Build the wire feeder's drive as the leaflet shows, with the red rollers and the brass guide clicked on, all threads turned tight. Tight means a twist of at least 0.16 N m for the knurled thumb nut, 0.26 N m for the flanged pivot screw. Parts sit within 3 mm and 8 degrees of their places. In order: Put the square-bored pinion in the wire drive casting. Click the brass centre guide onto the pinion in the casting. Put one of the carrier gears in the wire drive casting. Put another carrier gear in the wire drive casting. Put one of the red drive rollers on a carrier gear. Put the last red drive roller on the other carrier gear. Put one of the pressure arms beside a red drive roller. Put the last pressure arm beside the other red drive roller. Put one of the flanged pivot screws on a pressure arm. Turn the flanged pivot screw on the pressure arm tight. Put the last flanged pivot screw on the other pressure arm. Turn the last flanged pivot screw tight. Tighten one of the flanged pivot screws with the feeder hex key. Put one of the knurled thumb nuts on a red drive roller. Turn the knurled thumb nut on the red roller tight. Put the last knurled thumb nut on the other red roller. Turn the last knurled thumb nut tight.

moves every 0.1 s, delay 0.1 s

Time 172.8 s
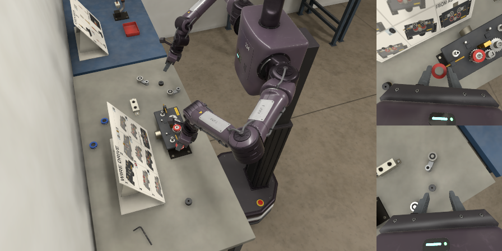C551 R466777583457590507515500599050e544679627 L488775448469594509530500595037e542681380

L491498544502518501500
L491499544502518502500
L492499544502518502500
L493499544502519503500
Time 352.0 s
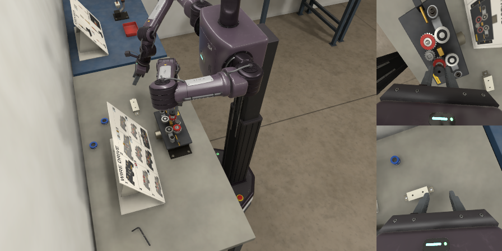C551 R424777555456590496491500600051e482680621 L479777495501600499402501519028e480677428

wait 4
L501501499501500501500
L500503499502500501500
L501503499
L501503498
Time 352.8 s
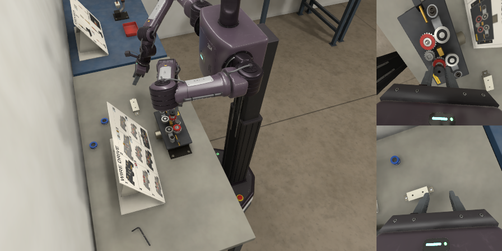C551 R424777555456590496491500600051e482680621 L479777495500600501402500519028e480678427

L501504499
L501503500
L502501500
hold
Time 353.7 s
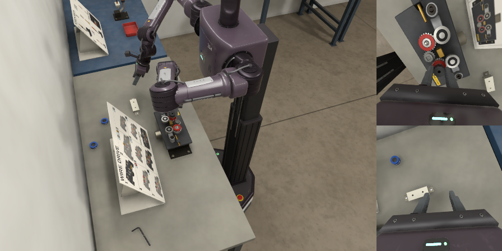C551 R424777555456590496491500600051e482680621 L479779494500600501402500519028e480679427

hold
L501502500500524501500
L501502500500547501500
L501502500500554501500e498483510
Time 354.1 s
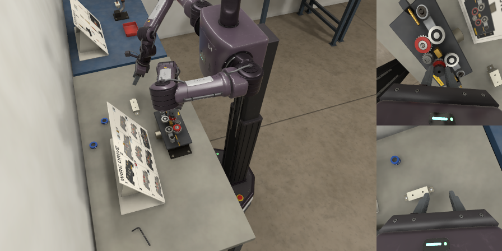C551 R424777555456590496491500600051e482680621 L479780494500600501409500543028e480678428

L501501500500556501500
L502501500500556501500
L502501499501556501500e499481510
L502501499501556501500
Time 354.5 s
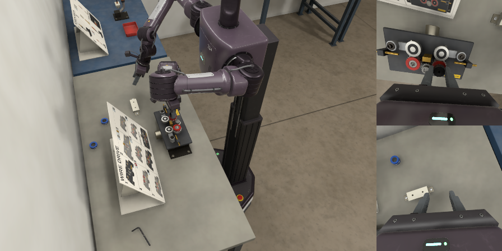C551 R424777555456590496491500600051e482681621 L479780494501600500471500596028e480671432

L502501499501555501500
L502501499501555501500
L502501499500556501500
L502501499500556501500e501491508
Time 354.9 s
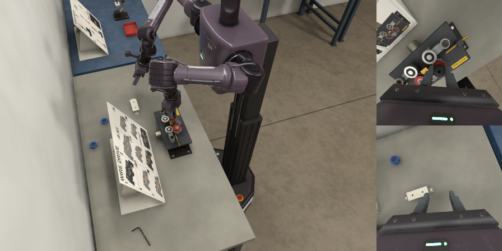C551 R424777555456590496491500600051e482679621 L479780495500600501552499585028e480662437

L502501499501556501500e501499501
L502501498500555501500e500500501
L502501498500555501500e500500502
L501501498500555501500e500498502
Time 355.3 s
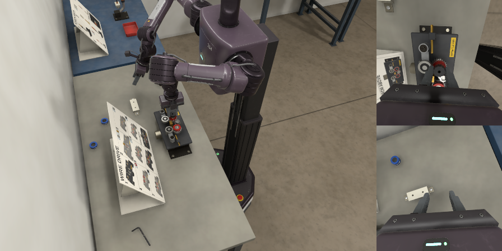C551 R424777555456590496491500600051e482680621 L479780495500600501598500517028e480660439

L501500498500556501500e500500501
L501500498500556501500e499504498
L501500498500555501500e500500501
L501500498501555501500
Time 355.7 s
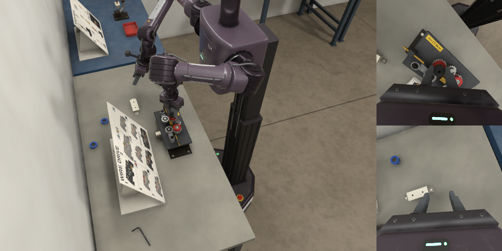C551 R424777555456590496491500600051e482680621 L479780495501600500578500437028e480660439

L501500498501551501510
L501500499500531501500
L501500499500511501500
hold
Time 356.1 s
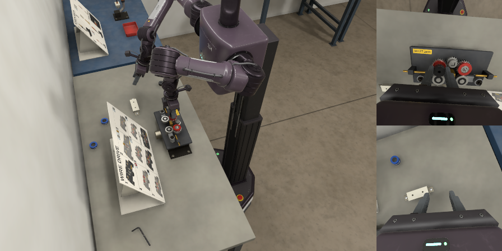C551 R424777555456590496491500600051e482680621 L479780495501600500529500404031e481656443

L501500499
hold
hold
hold
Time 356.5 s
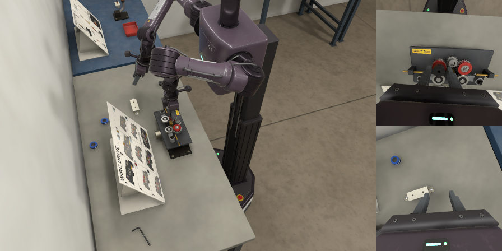C551 R424777555456590496491500600051e482680621 L479780494500600501529500404038e481655443

hold
hold
L501499499500475500500
L501499499500451500500
L501500499500443500500
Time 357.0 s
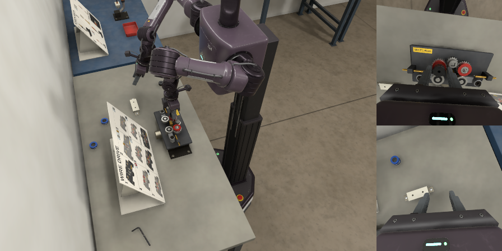C551 R424777555456590496491500600051e482680621 L479780494500600500544500410038e481657442

L501500499500443500500
L501499500500443500500
L501499500500443500500
L502500500500443500500
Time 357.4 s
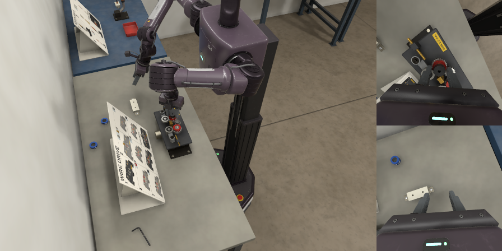C551 R424777555456590496491500600051e482680621 L479780494500600501597500476038e480665435

L501500499500442500500
L501500499500442500500e501517490
Re498499499 L501499499500442500500
L502499500500443500500
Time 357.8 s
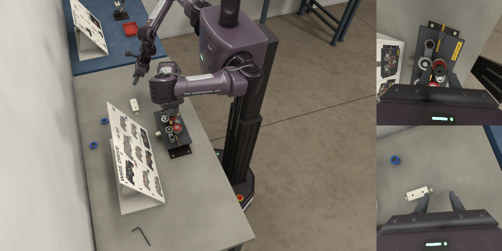C551 R424777555456590496491500600051e482681621 L479780494500600501580499560038e480674430

L502500500500443500500
L501500500500443500500
L501499499500443500500e502513495
L502500499500442499500e500502500
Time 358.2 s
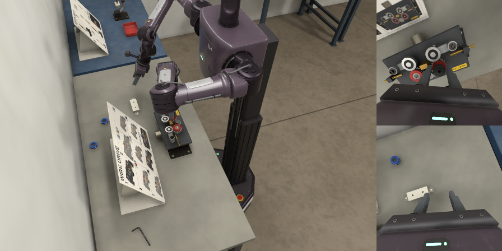C551 R424777555456590496491500600051e482680621 L479780494500600501504499600038e481682427

L501500500500442499500e500501500
L501499500500443500500e500501500
L502499499500443500500e500501501
L502500499500443500500e499497503
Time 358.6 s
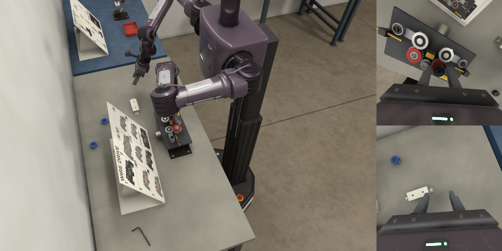C551 R424777555456590496491500600051e482680621 L479780494500600501425499566038e481683426

L501500499500442500500e500500500
L501499500500442499500e500501500
L501499500500443499500e500503500
L502500499500443500500e499498502
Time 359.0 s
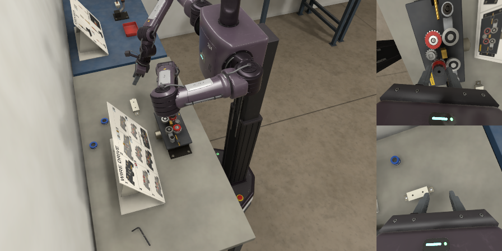C551 R424777555456590496491500600051e482679621 L479780494500600501401500484038e481683426

L502500499500442500500
L501499500500443499500e502511496
L501499499501447499462
L501500499500467500500
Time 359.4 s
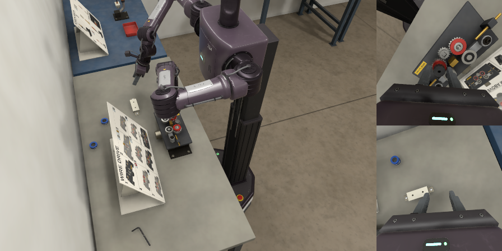C551 R424777555456590496491500600051e482680621 L479780495500600501450501414038e481685425

L502500499500489500500
hold
hold
hold
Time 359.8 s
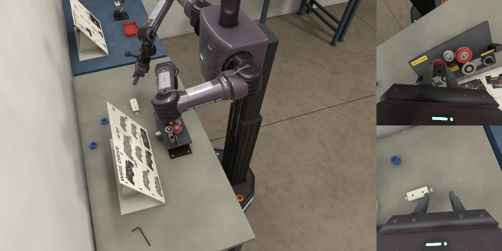C551 R424777555456590496491500600051e482680621 L479780495500600501477501403028e482688425

hold
hold
hold
L501499499500524501500
L501500499500549501500e496484507
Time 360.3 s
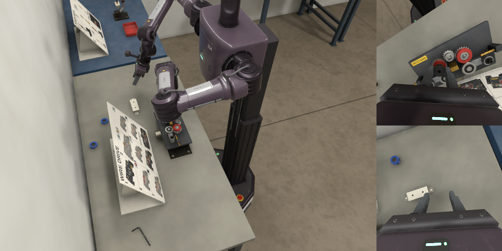C551 R424777555456590496491500600051e482680621 L479780494500600501477501403028e482688424

L501500499500557501500
L501500499500558501500
L501500499500557501500
L501500499500557502500e497481509
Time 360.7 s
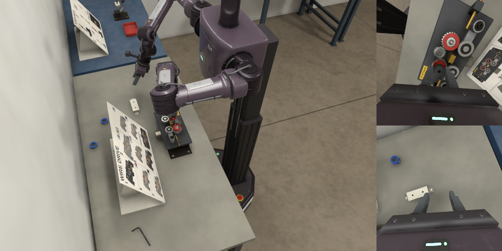C551 R424777555456590496491500600051e482680621 L479780495501600501413501450028e480681427

L501500499500558502500
L501500499500558501500
L501500499500557501500e499481509
L501500499501557502500
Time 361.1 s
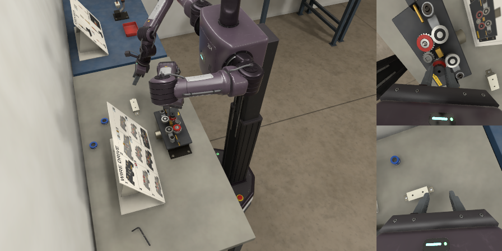C551 R424777555456590496491500600051e482680621 L479780495501600501407501536028e480673430

L501500499501558502500
L501500499501558501500e500480513
L501500499501557501500
L501500499501557501500
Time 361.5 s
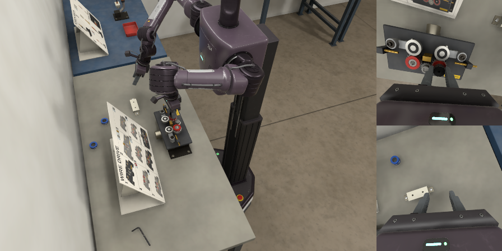C551 R424777555456590496491500600051e482680621 L479780494501600500468500595028e480665436

L501500499501558501500e501492506
L501500499501558501500e500500500
L501500499501557501500e500500499
L501500499501557501500e500501499
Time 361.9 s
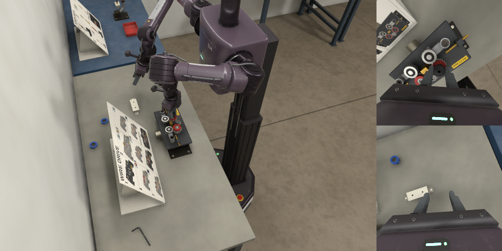C551 R424777555456590496491500600051e482680621 L479780494501600500554500584028e480660439

L501500499501557501500e500501499
L501500499501558501500e500499500
L501500499501558501500e500501499
L501500499500557501500e499505497
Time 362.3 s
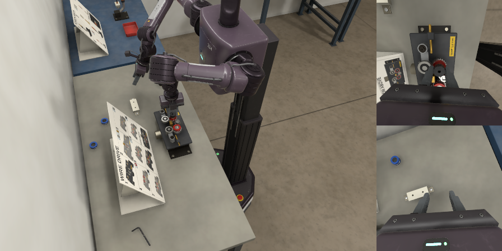C551 R424777555456590496491500600051e482680621 L479780494500600500599500512028e480660439

L501500499500557501500e500500501
L501500499501558501500e500500500
L501500499500558501500
L501500499500553501510
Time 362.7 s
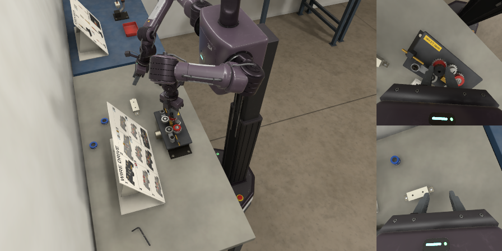C551 R424777555456590496491500600051e482680621 L479780494501600501572500431028e480660439

L502500499501533501500
hold
hold
hold
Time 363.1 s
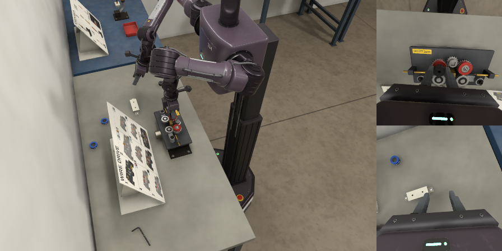C551 R424777556456590496491500600051e482680621 L479780494500600501529500404033e481656442

L501499500500500500500
hold
hold
hold
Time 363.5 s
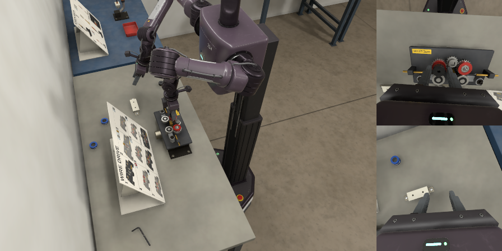C551 R424777555456590496491500600051e482680621 L479780494500600501529501404038e481656443

hold
hold
L502500499500476500500
L502500499500451500500
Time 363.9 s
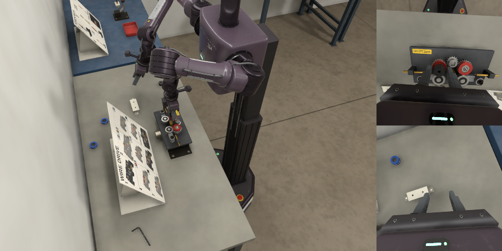C551 R424777555456590496491500600051e482680621 L479780494500600501534500406038e481656443

L501499499500443500500
L501499499500443500500
L501500500500442500500
L501500500500442500500
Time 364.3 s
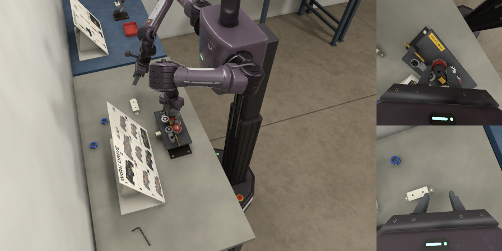C551 R424777555456590496491500600051e482680621 L479780494500600501594500465038e480664436

L501500500500443500500
L502500500500443500500
L502499499500443500500
L501499499500443500500
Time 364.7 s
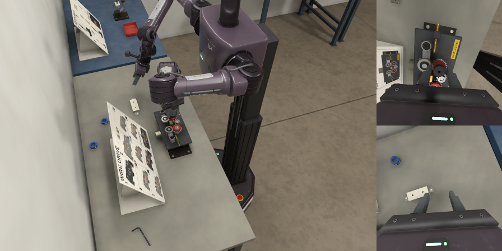C551 R424777555456590496491500600051e482680621 L479780494500600501586500550038e479673431

L501500499500442499500
L501500500500442500500
L501500499500443500500
L502499499500443500500e500502500
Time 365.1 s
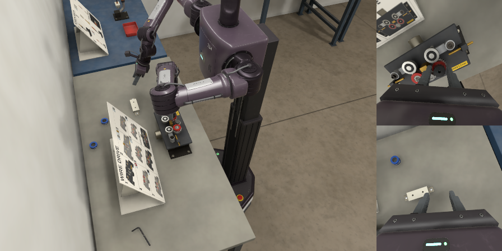C551 R424777555456590496491500600051e482680621 L479780494500600501515499599038e481682427

L502499500500443500500
L501499500500443500500e499497503
L501500499500442499500e500500500
L501500499500442499500e500499500
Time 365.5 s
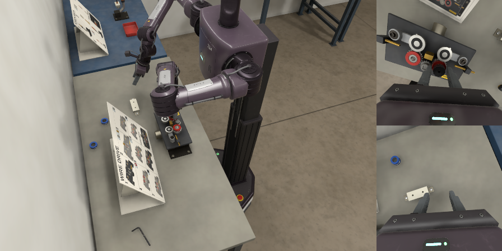C551 R424777555456590496491500600051e482680621 L479780494500600501433499575038e481683426

L502500499500443500500e500501500
L502499499500443500500e499496502
L502499500500443499500
L501499500500443499500e500500500
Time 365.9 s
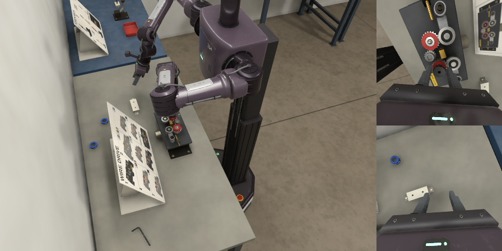C551 R424777555456590496491500600051e482680621 L479780494500600501400500496038e481683426

L501500499500442500500e500501500
L501500499500442500500e500501500
L502500500500443499500e500502499
L501499499500447500462
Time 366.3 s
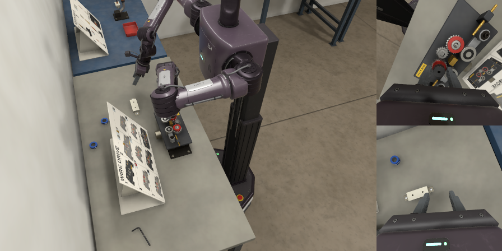C551 R424777555456590496491500600051e482680621 L479780494500600501440501420038e481684426

L502499499500467500500e501506498
L502499499500489500500
hold
hold
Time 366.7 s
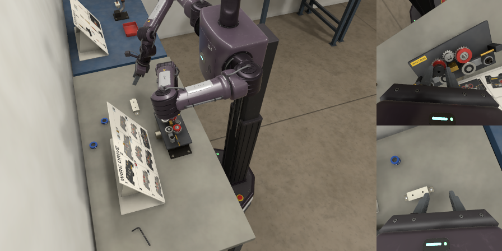C551 R424777555456590496491500600051e482680621 L479780494500600501477501403028e481685425

hold
hold
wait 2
L501500499500524500500
L501500499500549500500e497485506
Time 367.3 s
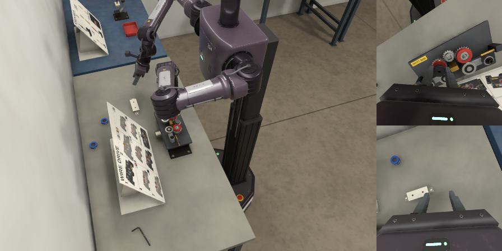C551 R424777555456590496491500600051e482680621 L479780494500600501472501404028e481685425

L501500499500557501500
L501500499500558501500
L501500499500558501500e497482509
L501500499500557501500
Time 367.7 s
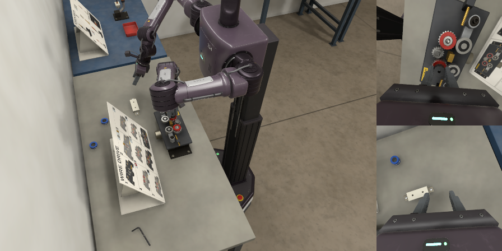C551 R424777555456590496491500600051e482680621 L479780494501600501408501460028e480679428

L501500499500557501500
L501500499501558501500e499481512
L501500499501558501500
L501500499501558501500
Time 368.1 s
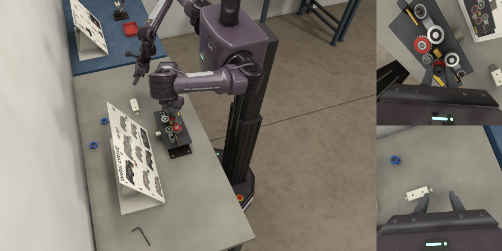C551 R424777555456590496491500600051e482679621 L479780494501600501411501546028e479670432

L501500499501558502500e501481512
L501500499501557502500
L501500499501557501500
L501500499501558501500e501493506
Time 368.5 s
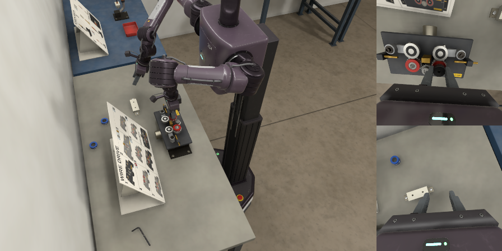C551 R424777555456590496491500600051e482680621 L479780494501600500479500598028e480662438

L501500499501558501500e500502499
L501500499501557501500e499506496
L501500499501557501500e500500500
L501500499501558501500e500500500
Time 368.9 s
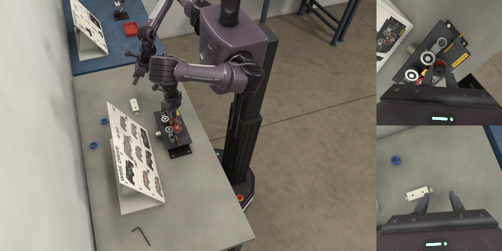C551 R424777555456590496491500600051e482680621 L479780494501600500562500578028e480661439

L501500499501558501500e500502498
L501500499501557501500e500500500
L501500499501557501500e500502499
L501500499500558501500e500500501
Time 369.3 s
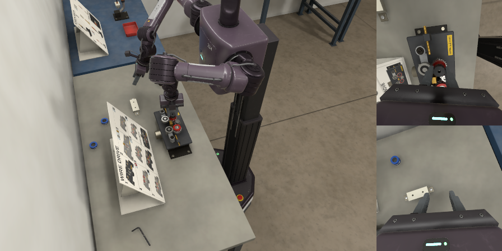C551 R424777555456590496491500600051e482680621 L479780495500600501600500501028e480660439

L501500499500558501500e500499502
L501500499501557501500e500501499
L501500499501557501500e500498502
L501500499501554501510
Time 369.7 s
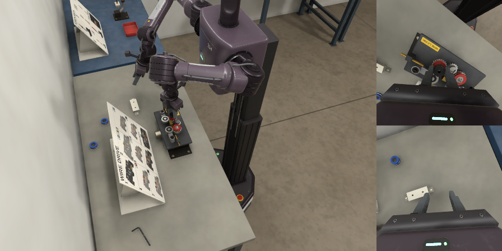C551 R424777555456590496491500600051e482680621 L479780495501600501564500423028e480660439

L501500499501533501500
L501500499500511501500
hold
hold
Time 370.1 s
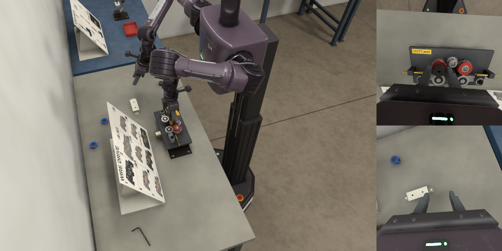C551 R424777555456590496491500600051e482680621 L479781494500600500528500404038e480657442

L502500500501500500500
hold
L502499500
hold
hold
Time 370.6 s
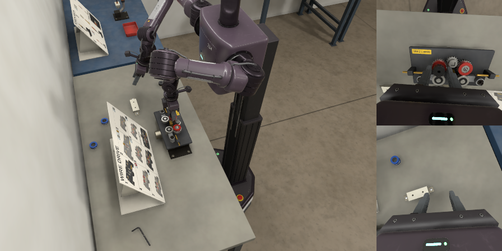C551 R424777555456590496491500600051e482680621 L479781494500600501528501404038e480657442

hold
L501500499500476500500
L501500499500451500500
L501499499500443500500
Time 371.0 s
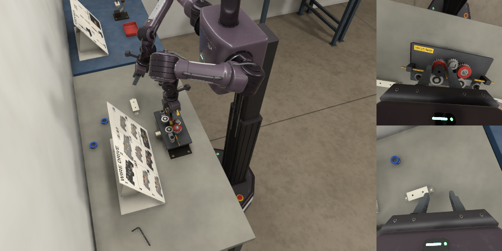C551 R424777555456590496491500600051e482680621 L479781494500600501552501415038e480658441

L501499499500443500500
L501500500500442500500
L501500500500442500500
L502499500500443500500
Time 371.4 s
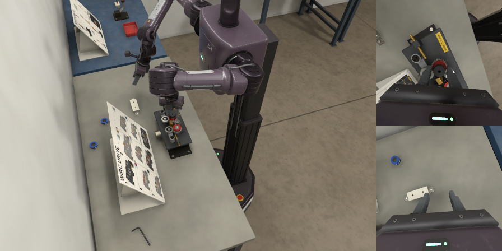C551 R424777555456590496491500600051e482680621 L479781494500600501599500486038e479667434

L502499500500443500500
L501500499500443499500
L501500499500442499500
L501500499500442500500e502516493
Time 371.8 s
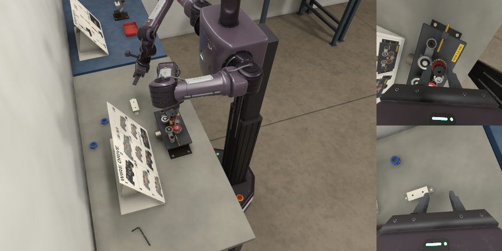C551 R424777555456590496491500600051e482680621 L479781494501600501573499568038e480676429

L501499500500443500500
L501499499500443500500
L502500499500443500500e500504501
L502500500500443500500
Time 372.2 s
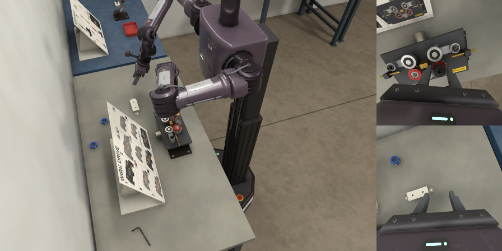C551 R424777555456590496491500600051e482679621 L479781494500600501494499600038e481684426

L501499500500443499500e499498503
L501499499500442499500
L501499499500442500500e500499500
L502500499500443500500e500500500
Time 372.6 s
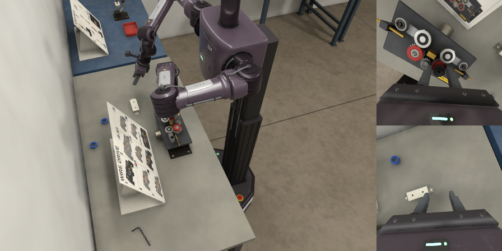C551 R424777555456590496491500600051e482681621 L479781495500600501419500558038e481684426

L501500499500443499500e499496502
L502500500500442499500e500502500
L501499500500443500500e499498502
L502500499500443500500e500501499
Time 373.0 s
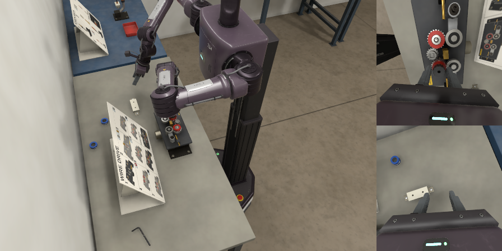C551 R424777555456590496491500600051e482680621 L479781495500600501404500474038e481684426

L502499499500442499500e500500500
L501499499500442499500e500501501
L501500499500447500462
L501499500500467500500
